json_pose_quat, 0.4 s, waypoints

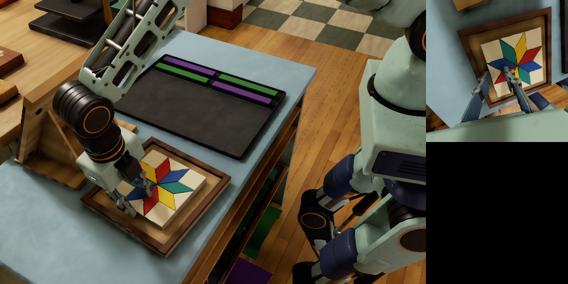R 520 235 51, -7 -19 -98, -35 -91 21, 37. Base. Camera 253 678 689, 17 -70 -70, -97 -23 0
{"arm": {"position": [0.520, 0.235, 0.051], "rotation": [0.102, 0.978, -0.181, -0.018], "gripper": 0.037}, "base": [0.000, 0.000, 0.000]}

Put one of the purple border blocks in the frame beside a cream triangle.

{"arm": {"position": [0.516, 0.219, 0.077], "rotation": [0.099, 0.964, -0.248, -0.010], "gripper": 0.032}}
